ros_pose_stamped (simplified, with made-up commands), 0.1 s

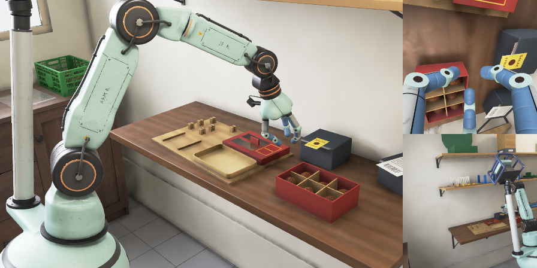R 516 -204 133, 30 -14 -94, 83 -44 33, 34, tips 0 -25 146, 22 13 146, -22 12 147. Base. Camera -412 -925 675, 59 70 -41, 75 -66 -5
pose: {position: {x: 0.5161, y: -0.2035, z: 0.1331}, orientation: {x: 0.843, y: 0.510, z: 0.095, w: 0.139}}
gripper: {position: 0.0342}
thumb: {thumb_x: 0.0000, thumb_y: -0.0247, thumb_z: 0.1462}
index: {index_x: 0.0218, index_y: 0.0130, index_z: 0.1465}
middle: {middle_x: -0.0221, middle_y: 0.0122, middle_z: 0.1465}
base: {forward: 0.0000, left: 0.0000, turn_left: 0.000}

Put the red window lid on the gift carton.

pose: {position: {x: 0.5317, y: -0.1535, z: 0.1292}, orientation: {x: 0.812, y: 0.558, z: 0.098, w: 0.138}}
gripper: {position: 0.0349}
index: {index_x: 0.0216, index_y: 0.0130, index_z: 0.1467}
middle: {middle_x: -0.0215, middle_y: 0.0119, middle_z: 0.1467}
